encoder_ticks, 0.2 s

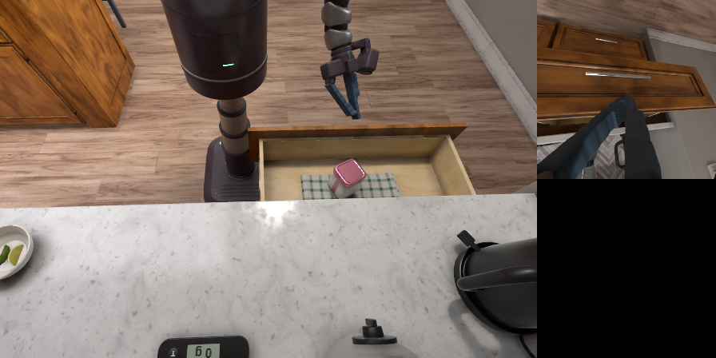R joints -95 27 -8 30 69 -16 27, 214 429 854, 69 28 -67, -38 92 -1, 0. Torso joints 389. Camera 797 116 1518, -47 3 -88, 4 100 1
968,2354,1960,2387,2838,1861,2352,0,389

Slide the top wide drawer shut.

991,2364,1954,2382,2814,1858,2366,0,389
